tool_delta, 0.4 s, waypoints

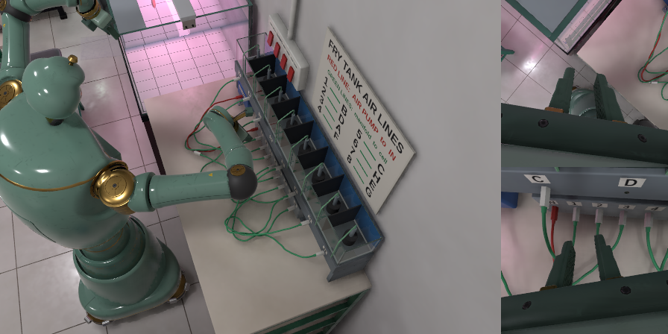R 2 1215 883, 43 84 34, 61 1 -79, 26. L -448 969 1122, 23 94 27, 76 0 -65, 26. Base. Camera 1351, 1 85 53, 100 -2 0

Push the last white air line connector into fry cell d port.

R476469461533497448500 L500500500500500500500 B500500500
